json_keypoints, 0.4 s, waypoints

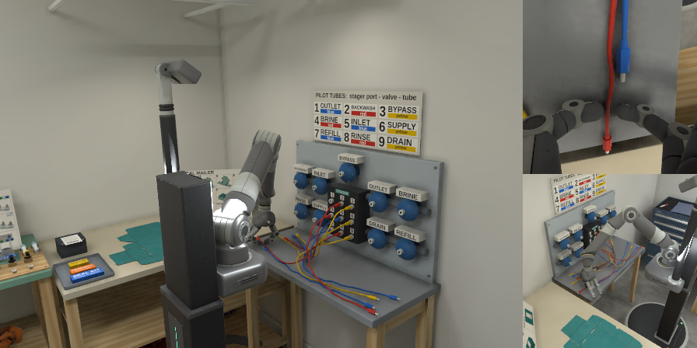R 480 405 6, -4 8 -100, -96 27 6, 15, tips 0 -20 158, 30 125 157, 0 18 160, -30 124 158. Base. Camera -611 -1155 810, 56 80 -23, 81 -58 -4
{"arm": {"points": [485.1, 396.1, 125.6, 496.8, 400.5, 5.0, 463.1, 409.9, 7.2], "thumb": [0.0, -20.3, 157.9], "index": [30.3, 124.8, 156.9], "middle": [0.0, 18.1, 159.7], "ring": [-30.3, 123.8, 157.9]}, "base": [0.0, 0.0, 0.000]}

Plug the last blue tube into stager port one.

{"arm": {"points": [518.9, 373.5, 122.1, 530.6, 377.8, 1.4, 496.8, 387.2, 3.6], "thumb": [0.0, -20.0, 157.8], "index": [30.3, 124.2, 157.2], "middle": [0.0, 18.3, 159.6], "ring": [-30.3, 125.2, 157.2]}, "base": [0.1, 0.0, 0.000]}
